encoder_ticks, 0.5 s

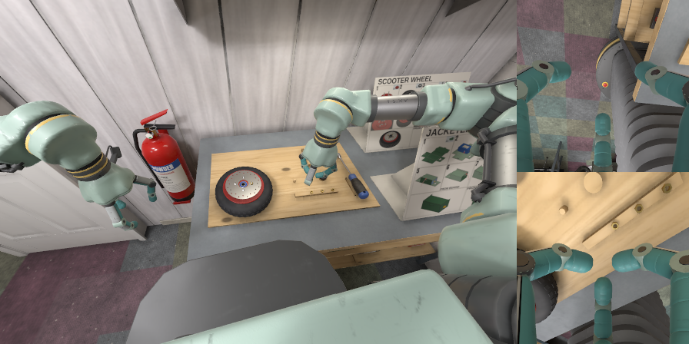R joints 103 55 -109 121 -116 94 19, 419 -264 108, 0 1 -100, -96 -29 -1, 22, tips 0 -19 132, 16 9 133, -16 10 133. L joints 99 54 -94 127 -119 108 -20, 393 240 149, 1 0 -100, 54 -84 0, 70, tips 0 43 147, 37 -21 147, -37 -21 147. Torso joints 389. Base. Head -13 49. Camera 101 -17 560, 63 -14 -76, -22 -98 0
3220,2673,812,3424,725,3122,2269,22,0,-19,132,16,9,133,-16,10,133,3171,2667,979,3493,690,3281,1825,70,0,43,147,37,-21,147,-37,-21,147,389,0,0,2048,1904,2609

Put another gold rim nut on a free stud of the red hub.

3182,2705,782,3421,694,3073,2174,21,0,-19,132,16,9,133,-16,10,132,3171,2667,978,3493,690,3281,1826,70,0,43,147,37,-21,147,-37,-21,147,389,0,0,2048,1904,2609
